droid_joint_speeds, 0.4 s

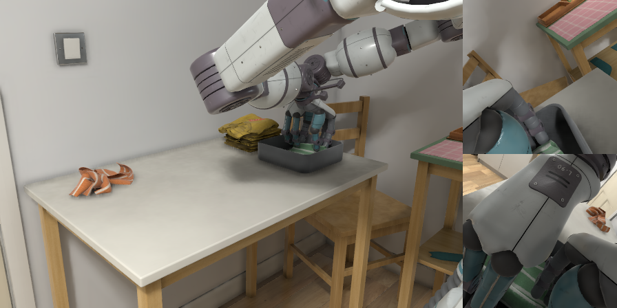R joints 67 71 -75 87 118 -59 -85, 584 -452 52, 0 -1 -100, 11 99 -1, 14, tips 21 41 153, 30 75 155, 6 75 154. L joints 76 -9 -89 72 71 -50 -19, 498 -444 53, 1 0 -100, 12 99 0, 15, tips 21 -40 153, 30 -75 155, 5 -75 154. Torso joints 526. Camera -117 753 439, 61 -73 -30, -77 -64 0

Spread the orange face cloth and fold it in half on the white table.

[0.02, 0.02, 0.02, 0.02, 0.00, -0.03, 0.02, 0.81, -0.001, -0.004, -0.001, 0.000, 0.006, -0.001, 0.000, 0.003, 0.001, 0.02, 0.00, 0.02, 0.02, 0.00, -0.02, 0.02, 0.81, 0.000, 0.005, -0.001, 0.000, -0.007, 0.000, 0.000, -0.008, 0.000, 0.000]
